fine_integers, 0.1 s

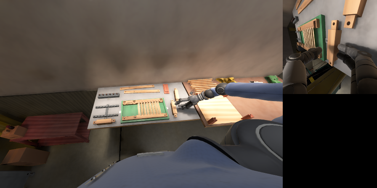R 504 -498 74, 22 69 -69, -20 -66 -72, 47, tips 0 -36 176, 15 34 178, -15 34 178. Base. Head -15 50. Camera 128 -32 838, 61 -16 -77, -26 -97 -1
50393,-49809,7369,-23134,3467,-1552,4669,0,-3553,17599,1517,3365,17784,-1517,3366,17791,0,0,0,-2637,8811

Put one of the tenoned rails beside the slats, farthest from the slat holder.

50477,-48792,8359,-25162,3795,-1149,4976,0,-3752,17596,1517,3521,17780,-1517,3522,17786,1,-1,0,-2633,8813
